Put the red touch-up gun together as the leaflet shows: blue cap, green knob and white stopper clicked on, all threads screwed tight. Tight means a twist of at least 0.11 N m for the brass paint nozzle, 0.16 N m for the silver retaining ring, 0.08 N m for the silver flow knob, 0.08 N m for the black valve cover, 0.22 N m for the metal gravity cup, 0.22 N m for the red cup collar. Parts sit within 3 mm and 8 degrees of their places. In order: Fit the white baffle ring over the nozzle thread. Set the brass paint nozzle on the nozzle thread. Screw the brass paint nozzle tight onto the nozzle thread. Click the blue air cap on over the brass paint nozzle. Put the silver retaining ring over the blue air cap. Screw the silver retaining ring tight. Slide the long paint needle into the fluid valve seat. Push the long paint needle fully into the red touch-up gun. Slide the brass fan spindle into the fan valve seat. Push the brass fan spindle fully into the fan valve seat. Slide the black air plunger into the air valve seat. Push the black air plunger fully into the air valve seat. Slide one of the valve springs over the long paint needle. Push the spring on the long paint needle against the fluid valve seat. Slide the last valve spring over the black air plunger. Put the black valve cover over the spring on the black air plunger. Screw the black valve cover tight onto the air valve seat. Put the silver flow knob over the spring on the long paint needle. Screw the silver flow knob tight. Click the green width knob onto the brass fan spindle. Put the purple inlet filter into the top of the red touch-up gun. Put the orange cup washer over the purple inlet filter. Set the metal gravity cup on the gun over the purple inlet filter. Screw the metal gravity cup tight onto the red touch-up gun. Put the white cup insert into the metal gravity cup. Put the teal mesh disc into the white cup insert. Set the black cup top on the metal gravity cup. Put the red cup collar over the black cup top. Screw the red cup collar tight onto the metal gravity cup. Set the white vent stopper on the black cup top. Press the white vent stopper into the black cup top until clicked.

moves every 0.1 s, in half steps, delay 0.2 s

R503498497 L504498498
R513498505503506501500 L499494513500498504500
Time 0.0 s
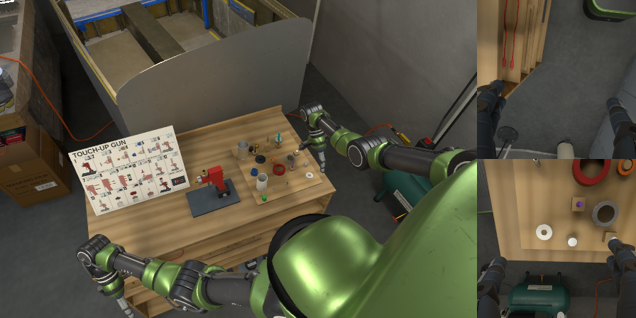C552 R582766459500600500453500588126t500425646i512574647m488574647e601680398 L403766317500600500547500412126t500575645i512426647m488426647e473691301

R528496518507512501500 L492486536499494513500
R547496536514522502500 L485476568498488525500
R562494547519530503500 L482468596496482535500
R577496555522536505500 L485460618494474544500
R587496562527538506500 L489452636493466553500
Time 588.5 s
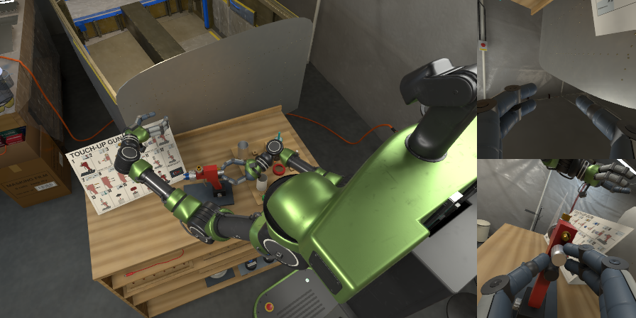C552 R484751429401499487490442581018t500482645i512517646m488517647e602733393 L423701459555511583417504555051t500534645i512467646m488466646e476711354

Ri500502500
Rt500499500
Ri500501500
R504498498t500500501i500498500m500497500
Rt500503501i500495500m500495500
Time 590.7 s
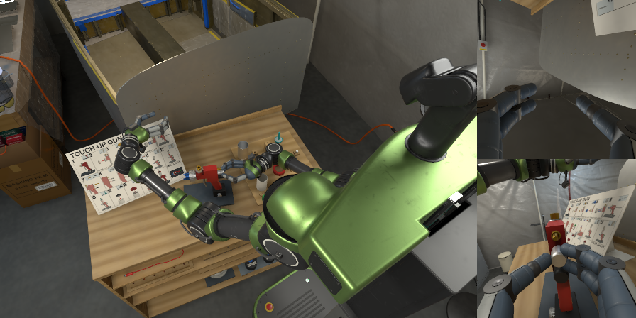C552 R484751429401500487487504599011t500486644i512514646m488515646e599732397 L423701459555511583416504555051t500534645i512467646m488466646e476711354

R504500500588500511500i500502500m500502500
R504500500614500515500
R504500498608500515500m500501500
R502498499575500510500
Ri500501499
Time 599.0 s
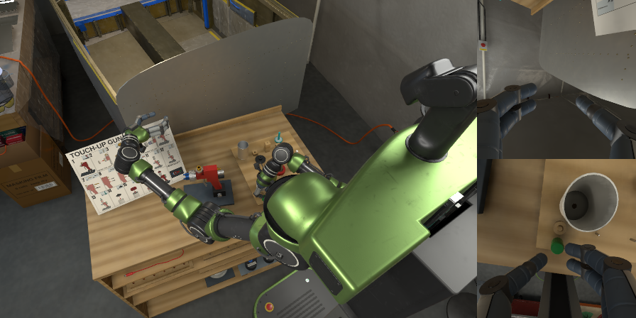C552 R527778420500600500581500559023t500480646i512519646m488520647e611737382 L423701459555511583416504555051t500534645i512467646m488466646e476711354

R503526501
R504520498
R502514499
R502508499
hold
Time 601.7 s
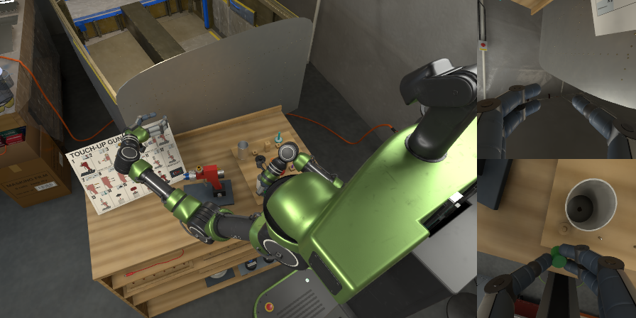C552 R527772419481598498572515568009t500487644i512512645m488515647e618738378 L423701459555511583417504555037t500528645i512473646m488474646e476711354

R492460497515472568500t500516493i500488495m500481492 L530538460489508494500t500496500i500504500m500504500
R488458503518474569500t500517492m500480491 L536544449486510493500t500496500i500504500m500504500
R484456509522478569500 L540554438483512490500t500496500i500504500m500504500
R483454516524482568500t500516493m500481492 L541564431479512492500t500496500i500504500m500504500
R479452522528484568500 L538574424475512494500t500496500i500504500m500504500
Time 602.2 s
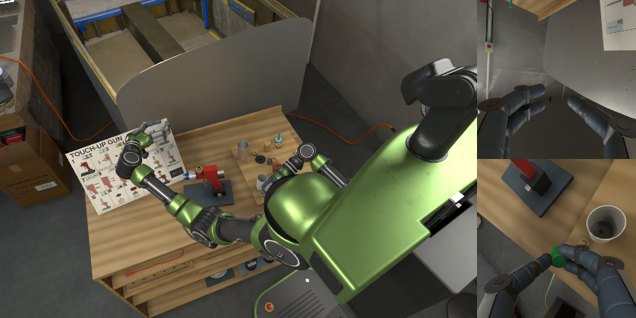C552 R525764418439579498543535583009t500487644i512511645m488515647e626738371 L427708453559514580419510558026t500522645i512479646m488479646e479716350

R477452528530486568500 L534580419472512497500t500496500i500504500m500504500
R473454532534486566500 L529582419470514500500t500496500i500504500m500504500
R469456538538486564500 L527584418467514504500t500496500i500504500m500504500
R459458540539482562500 L526584421466514507500t500496500i500504500m500504500
R447462539540480559500 L528578426467514508500t500496500i500504500m500504500
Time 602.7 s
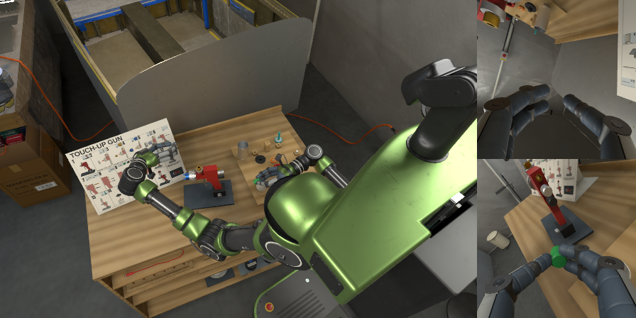C552 R519753424409541502516531594009t500487644i512511645m488515647e625738372 L434724437566526571425524561015t500516645i512484646m488485646e484722342

R427464533539474553500 L536568438471512509500i500504500m500504500
R410470525537472545500 L545552454475512507500t500498499i500502499m500502499
R405476512528476529500 L554532474t500499500i500502500m500501500
R410486501518484516500 L555514491t500497499i500502499m500502499
R427492493t500518491i500486494m500479490 L550504499496502502500t500494498i500505499m500505499
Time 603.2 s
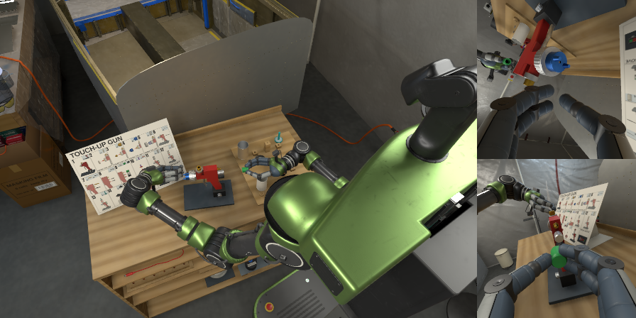C552 R505745431400504492492506600009t500487644i512511645m488515647e612736388 L441739423569544557428533561005t500512645i512489646m488490646e490726338

R446496491t500517492i500487494 L540498502t500500501i500500501m500500501
R468496492t500515493i500489495m500481491 L525496502t500499500i500501500m500501500
R486498498500500500500m500481492 Lt500503502i500498501m500498501
hold
hold
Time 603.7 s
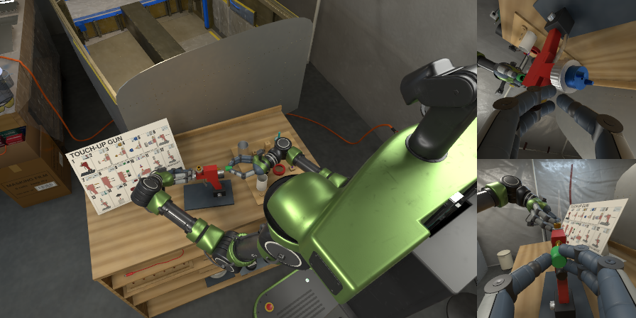C552 R491744430401500487487500599009t500487644i512511645m488515646e605734393 L449741423570546555429534561001t500509644i512491646m488492646e495729337

hold
L504498498
R502498499
R497498499
R494496501
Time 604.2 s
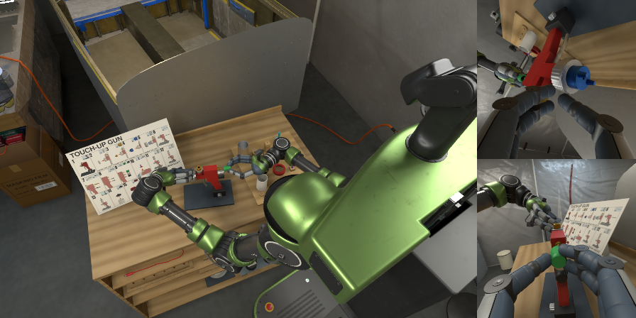C552 R491744430401500487487500599009t500486644i512511645m488515646e604734394 L449741423570546555429534561003t500511646i512490646m488491646e495729337

R492496501
R492496501501500497500
R492494501501500493500
R493492499502500490500
R493490499501500488500
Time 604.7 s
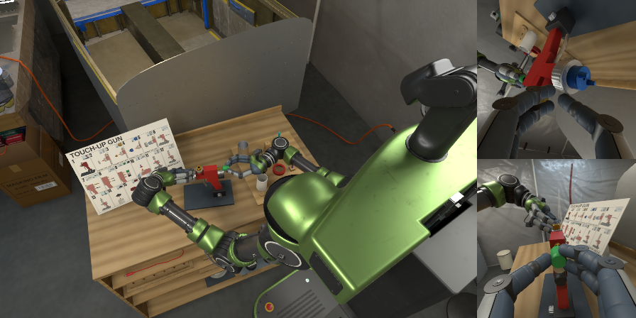C552 R489744430401501487487500599009t500486644i512511645m488515646e603733395 L449741423570546555429534561003t500511646i512490646m488491646e495729337

R493490499501500487500
R493490499501500487500
R492492497501500488500
R494496496
R492498497t500517493i500488495m500480491
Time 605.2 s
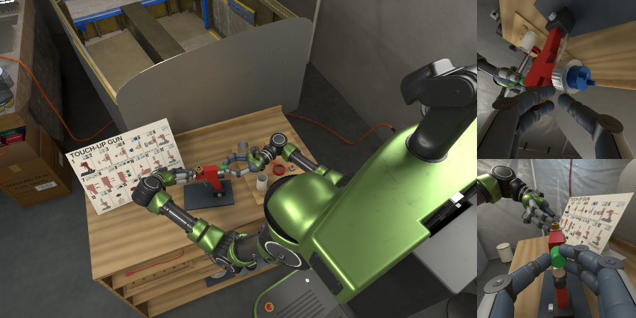C552 R487742430401511487487501599009t500487644i512511645m488515646e602733395 L449741423570546555429534561003t500511646i512490646m488491646e495729337

R492498497t500519491i500486493m500478489
R492500497t500522489i500484492m500476488
R492502497t500523488i500483492m500475488
hold
R492504497
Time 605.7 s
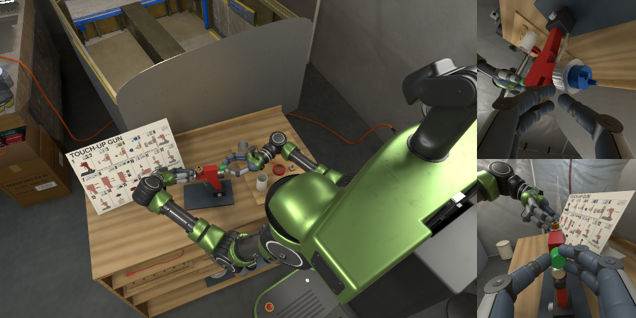C552 R487742430402512487487500599008t500487644i512511645m488514646e601733395 L450740423570546555429534561003t500511646i512490646m488491646e495729337

R492504497
R491506495
R491506495500500504500
R491508495500500509500
R499500498499500498500
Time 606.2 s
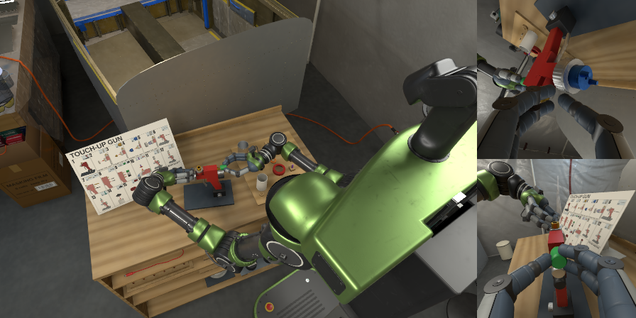C552 R487742430402511487487500599008t500487643i512511645m488514646e601733395 L450740423570546555429534561003t500511646i512490646m488491646e495729337

R499498498500500496500
hold
hold
hold
hold
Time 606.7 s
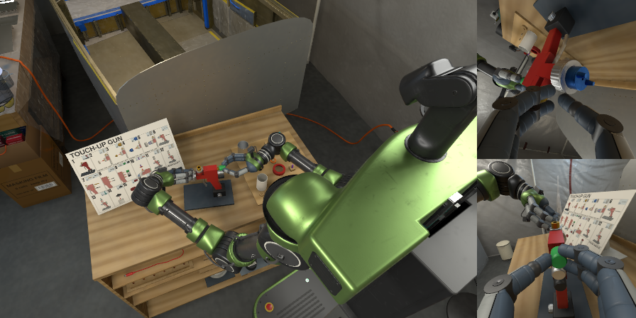C552 R486743430402512487487500599008t500487643i512510645m488515646e601733395 L449741423570546555429535561003t500511646i512490646m488491646e495729337

R509498500t500518492i500487494m500478489
R512498501t500514495i500490496m500481492
R513498501
R513498501t500515494
hold
